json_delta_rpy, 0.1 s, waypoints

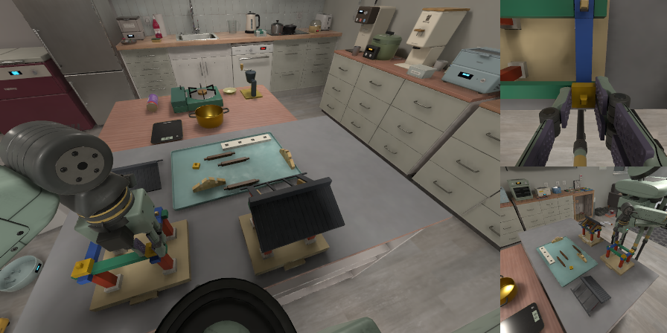R 438 127 962, 0 0 -100, -1 -100 0, 25. Base. Camera 233 -25 1337, 68 -21 -70, -30 -95 0

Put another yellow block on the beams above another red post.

{"arm": {"rotation": {"roll": 0.0, "pitch": 0.1, "yaw": -0.5}, "grip": 0.30}, "base": {"forward": -0.5, "left": 0.1, "turn_left": 0.0}}
